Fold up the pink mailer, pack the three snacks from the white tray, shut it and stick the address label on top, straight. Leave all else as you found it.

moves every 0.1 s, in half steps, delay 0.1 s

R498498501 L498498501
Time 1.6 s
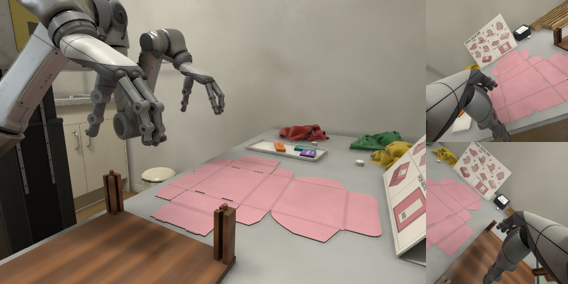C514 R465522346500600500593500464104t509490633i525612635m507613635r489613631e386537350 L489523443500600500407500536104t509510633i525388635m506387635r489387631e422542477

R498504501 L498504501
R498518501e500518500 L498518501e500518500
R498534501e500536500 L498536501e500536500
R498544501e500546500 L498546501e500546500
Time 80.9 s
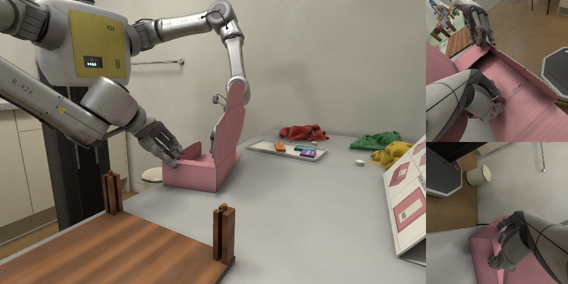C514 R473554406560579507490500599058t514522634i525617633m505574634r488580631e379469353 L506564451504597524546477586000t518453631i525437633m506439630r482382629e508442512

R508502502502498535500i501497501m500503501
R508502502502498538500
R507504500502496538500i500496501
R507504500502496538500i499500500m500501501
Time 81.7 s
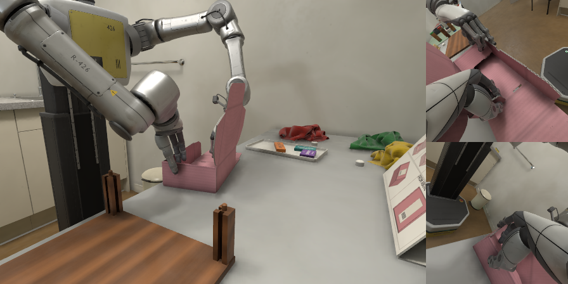C514 R474557406512598514487487598059t514522634i526618633m504575635r488580631e406461363 L506564451504597524546477586000t518453631i525437633m506439630r482382628e508442512

R502524496494498523500i500497502
R500532493484502509500i499499501m501499500
R499532484473506496500e513484508
R503528476469510490500m500498500
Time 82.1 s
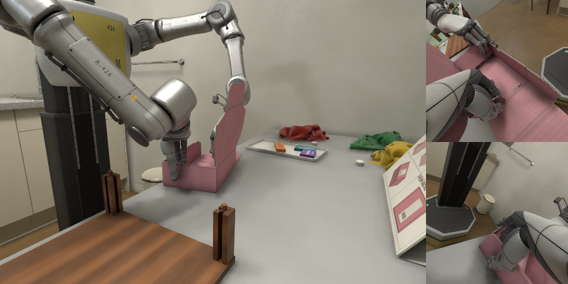C514 R473562405503600506488495599061t514522634i528618633m505578635r488580631e412461367 L506564451504597524546477586000t518453631i525437633m506439630r481382628e508442512

R505516482480508492500
Ri498499501
Ri499500500
R502502499497500499500
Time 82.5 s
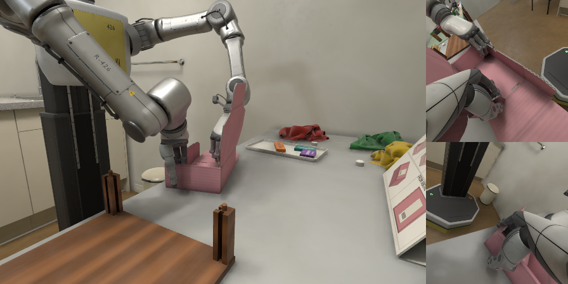C514 R474564402507600497491503600060t514522634i527617633m504578636r488580631e412459366 L506564451504597524546477586000t518453631i525437633m506439630r481381628e508442512

hold
Ri499501500
Rt501506501i499497501m502501500r500493500
Rt503518501r500490500
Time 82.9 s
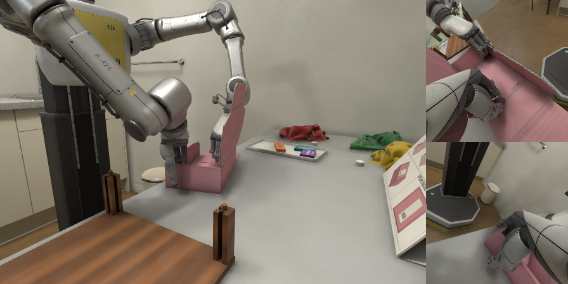C514 R474564402507600497491504599059t514523634i527617633m505578636r488578631e412458367 L506564451504597524546477586000t518453631i525437633m506439630r481381628e508442512

Rt503520500m502490500r499484495
Rt503520497m501484494r499485495
Rt503514497m500486494r500485494
Rt505524492i498499500m500489494r501486493
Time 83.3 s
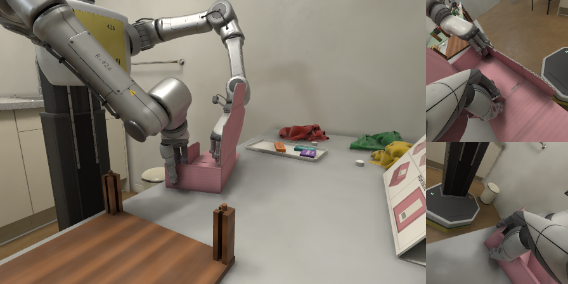C514 R474564402507600497491504600041t516537635i527615634m506574635r487563627e412458367 L506564451504597524546477586000t518453631i525437633m506439630r481381628e508442512

Rt505527490m500492496r501486493
Rt505527491
Rt505526491m501493498
Ri499501500r501486492
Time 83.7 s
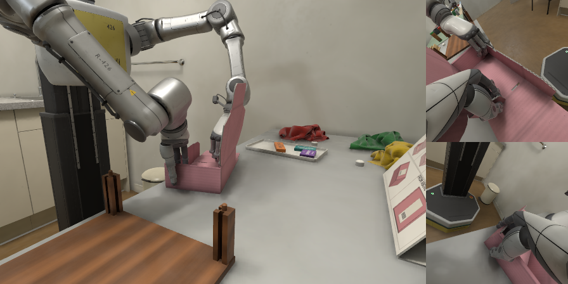C514 R474564402507600496490504599038t517539635i526614634m506573634r487563627e412458367 L506564451504597524546477586000t518453631i525437633m506439630r481381628e508442512

Rm501494498
hold
hold
Rm500492501r502486492
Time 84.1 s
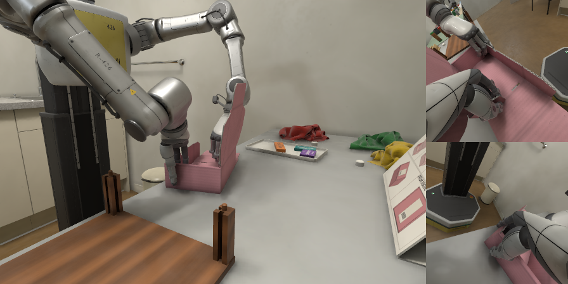C514 R474564402507600496491505599039t517540635i527617633m507572634r487562626e412458367 L506564451504597524546477586000t518453631i525437633m506439630r481382628e508442512

Rm500490499
hold
Rr500488493
Ri498497501m500494499
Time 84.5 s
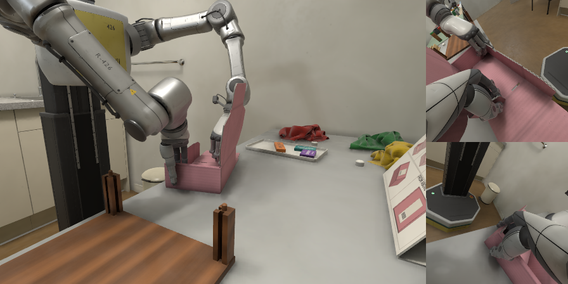C514 R474564402507600496490505599037t517540635i527617633m507569635r488560625e412458367 L506564451504597524546477586000t518453631i525437633m506439630r481382628e508442512

Rm500494499r500490494
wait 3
Rm499485494r501487492
Rm499485493
hold
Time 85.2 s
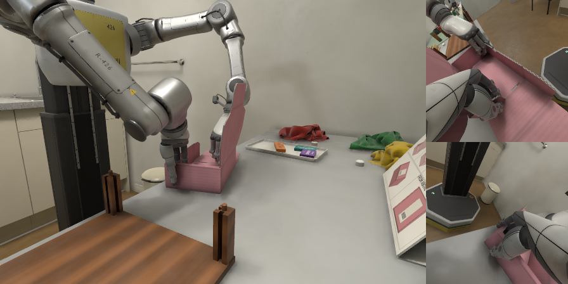C514 R474564402507600496490505599034t517540635i526616634m506564634r489557623e412458367 L506564451504597524546477586000t518453631i525437633m506439630r481382628e508442512

Rm500491496r499490494
Rt504524491i498497501
Ri498496501
Rm499493496r501493495
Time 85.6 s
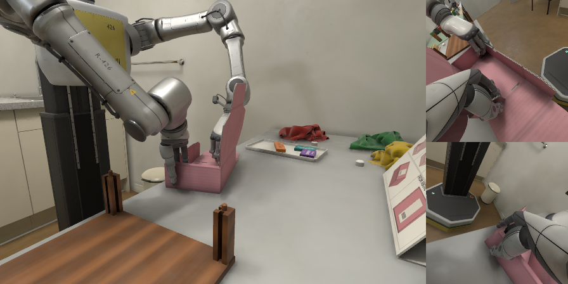C514 R474564401507600496490505599031t517541635i526616634m507561633r487553621e412458367 L506564451504597524546477586000t518453631i525437633m506439630r481382628e508442512

hold
hold
R501504504
R499510503
